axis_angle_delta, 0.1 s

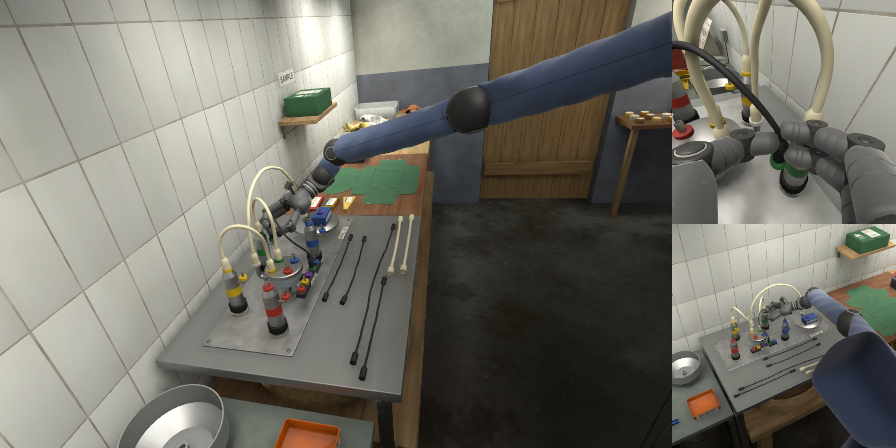R 1010 -761 161, 79 47 -40, 53 -85 5, 2, tips 0 -17 158, 15 4 158, -15 11 161. Base. Camera 883 289 701, -8 -88 -47, -98 15 -12

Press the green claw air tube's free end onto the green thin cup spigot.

position: 0.1 -0.2 -0.5; rotation: 0.59 -0.81 -0.02 0.4; gripper: 0.0; thumb: 0.0 2.2 -1.4; index: 0.0 -1.3 -0.8; middle: 0.0 -2.0 -1.1
base: 0.0 0.0 0.0
